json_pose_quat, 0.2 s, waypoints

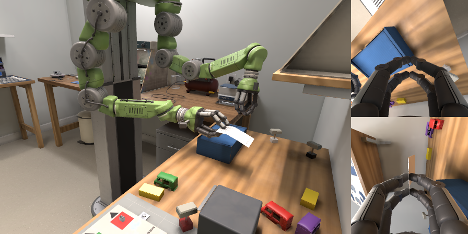R 530 -108 923, 100 0 -4, -4 0 -100, 0, tips 19 -7 146, 18 5 145, -18 6 145, -18 -6 146. L 535 138 914, 0 -21 -98, 58 80 -17, 0, tips 19 8 146, 18 -5 146, -18 -7 146, -18 6 146. Base. Camera 731 -765 1199, -49 80 -34, 85 53 3
{"right": {"position": [0.530, -0.108, 0.923], "rotation": [0.488, -0.510, 0.511, -0.491], "gripper": 0.000, "thumb": [0.019, -0.007, 0.146], "index": [0.018, 0.005, 0.145], "middle": [-0.018, 0.006, 0.145], "ring": [-0.018, -0.006, 0.146]}, "left": {"position": [0.535, 0.138, 0.914], "rotation": [0.031, 0.303, 0.947, -0.100], "gripper": 0.000, "thumb": [0.019, 0.008, 0.146], "index": [0.018, -0.005, 0.146], "middle": [-0.018, -0.007, 0.146], "ring": [-0.018, 0.006, 0.146]}, "base": [0.000, 0.000, 0.000]}

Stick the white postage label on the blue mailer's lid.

{"right": {"position": [0.508, -0.074, 0.918], "rotation": [0.477, -0.524, 0.522, -0.475], "thumb": [0.019, -0.002, 0.144], "index": [0.018, -0.001, 0.142], "middle": [-0.018, 0.000, 0.143], "ring": [-0.018, 0.002, 0.142]}, "left": {"position": [0.535, 0.137, 0.914], "rotation": [0.030, 0.301, 0.948, -0.101], "thumb": [0.019, 0.006, 0.145], "index": [0.018, -0.002, 0.144], "middle": [-0.018, -0.003, 0.144], "ring": [-0.018, 0.003, 0.144]}}
